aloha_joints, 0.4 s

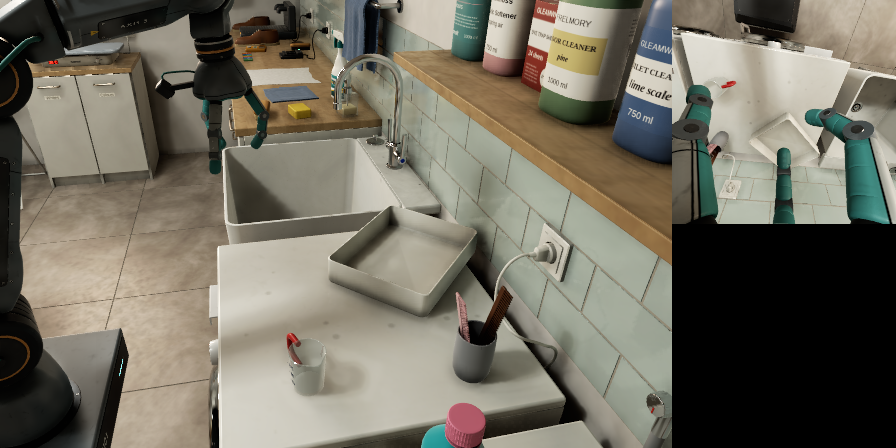R joints -25 9 73 -39 114 -81, 447 176 352, 8 2 -100, 36 93 4, 93, tips 0 -92 143, 31 18 147, -31 18 147. Torso joints 429. Camera 451 -663 675, 18 84 -51, 98 -20 0
[-0.438, 0.162, 1.273, -0.676, 1.987, -1.421, 0.66, 0.000, -0.092, 0.143, 0.031, 0.018, 0.147, -0.031, 0.018, 0.147, 0.429]

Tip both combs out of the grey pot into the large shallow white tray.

[-0.203, 0.112, 1.573, -0.312, 1.372, -0.832, 0.65, 0.000, -0.092, 0.143, 0.031, 0.018, 0.147, -0.031, 0.018, 0.147, 0.429]
